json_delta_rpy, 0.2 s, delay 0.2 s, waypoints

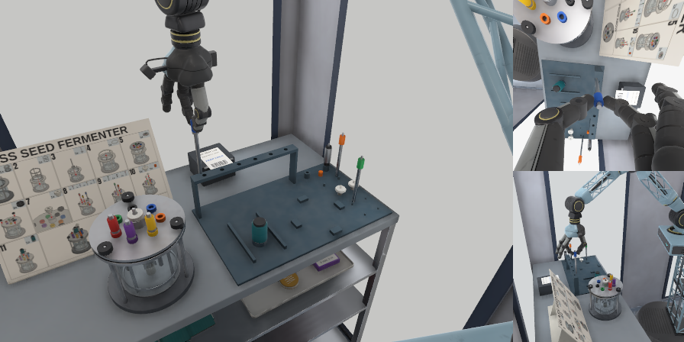R 760 316 313, 5 3 -100, 92 39 5, 12, tips 0 -19 175, 30 99 174, 0 17 177, -30 100 174. Camera 2 285 690, 81 -12 -58, -16 -99 -1

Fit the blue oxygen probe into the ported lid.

{"arm": {"position": {"x": -74.0, "y": 57.1, "z": 35.3}, "rotation": {"roll": 0.0, "pitch": 0.1, "yaw": 18.7}, "grip": 0.00, "thumb": {"thumb_x": 0.0, "thumb_y": 13.0, "thumb_z": -5.4}, "index": {"index_x": 0.0, "index_y": -4.5, "index_z": 1.9}, "middle": {"middle_x": 0.0, "middle_y": -20.3, "middle_z": -9.0}, "ring": {"ring_x": 0.0, "ring_y": -4.9, "ring_z": 2.3}}}
